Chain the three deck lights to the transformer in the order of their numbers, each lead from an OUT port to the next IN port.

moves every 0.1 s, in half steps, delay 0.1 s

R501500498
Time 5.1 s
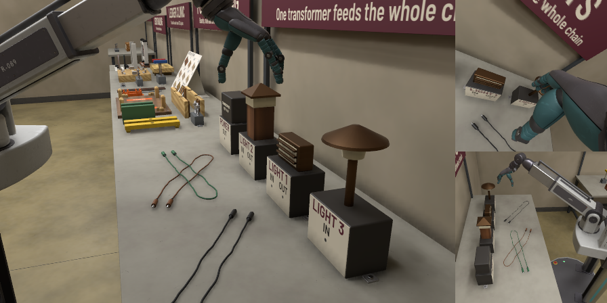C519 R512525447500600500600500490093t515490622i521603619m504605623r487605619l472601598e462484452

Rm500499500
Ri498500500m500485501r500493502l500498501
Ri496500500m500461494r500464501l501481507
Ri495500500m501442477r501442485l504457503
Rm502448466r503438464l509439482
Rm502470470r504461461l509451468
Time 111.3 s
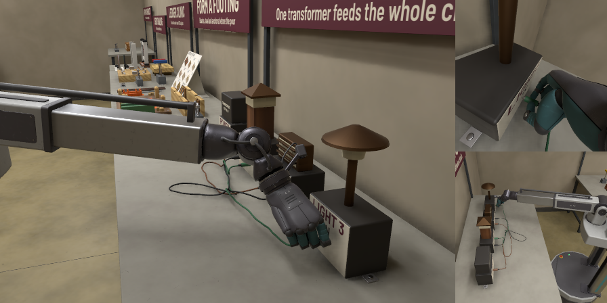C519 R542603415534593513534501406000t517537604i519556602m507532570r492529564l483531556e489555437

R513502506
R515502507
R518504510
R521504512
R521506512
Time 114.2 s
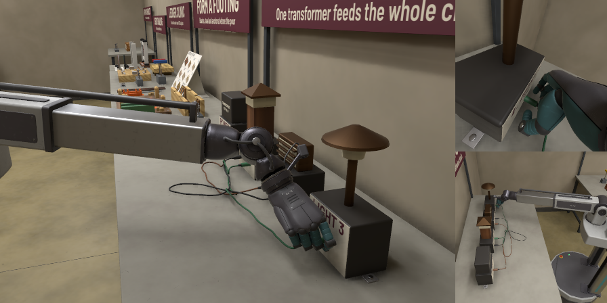C519 R543603416533593513534501406022t516519606i517577605m507536585r492530576l482531567e489555437

Rm500500501
Rl500501502
R498496499
R498490499
R495482496
R491474495
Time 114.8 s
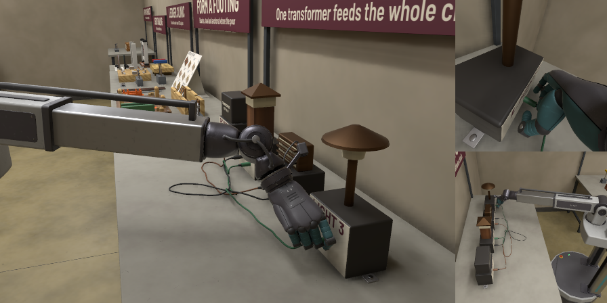C519 R543602416533593513534501406023t517519606i516577605m507536586r491532579l482532570e489554437

R481470492
R465468489
R448466485499498502500
R431464479499494504500
R421462476496490507500
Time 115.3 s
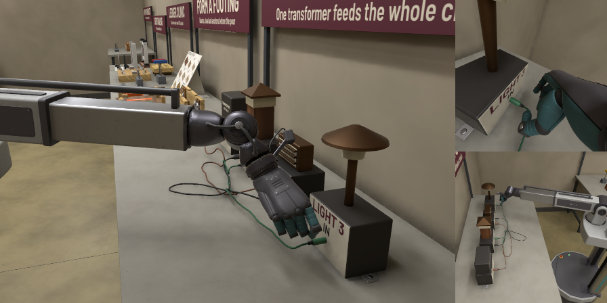C519 R531593412532594513536500407023t517519606i516577605m507536586r491532579l482532570e478545434

R414460472495486509500
R414460472495484512500
R414460472494482513500
R418464473494482513500
R428468477494484510500
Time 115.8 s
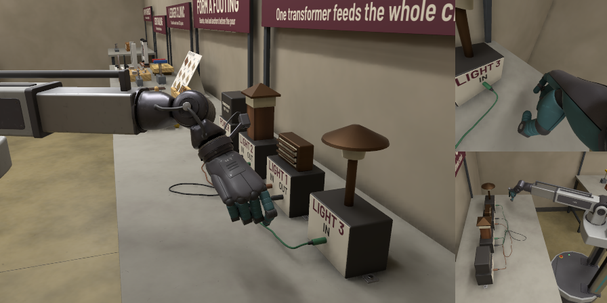C519 R508582405521597512549500413023t517519606i516577605m507536586r491532579l482532570e457535427

R439472480495488509500
R452478486496490507500
R465484486498492506500
R478490492
R488494495499498502500
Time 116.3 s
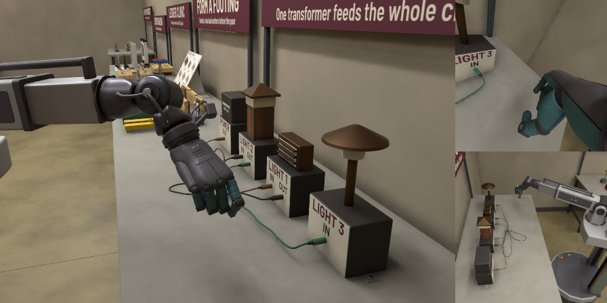C519 R496577402515598511557500418023t517519606i516577605m507536586r491532579l482532570e446530424

hold
hold
hold
hold
hold
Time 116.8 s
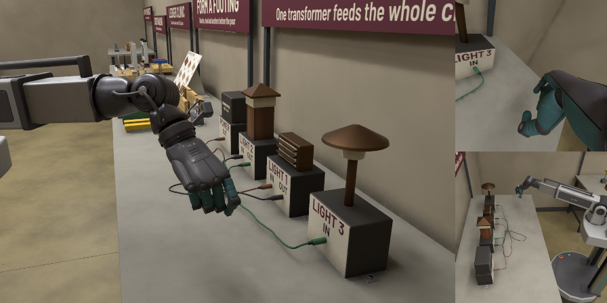C519 R495576401515598510557500418023t517519606i516577605m507536586r491532579l482532570e445529423

hold
hold
hold
hold
hold
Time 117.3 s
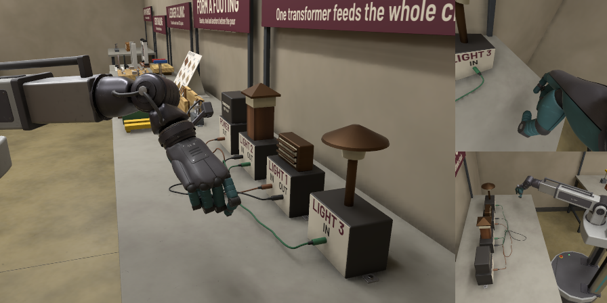C519 R495576401515598510557500418023t517519606i516577605m507536586r491532579l482532570e445529424

done
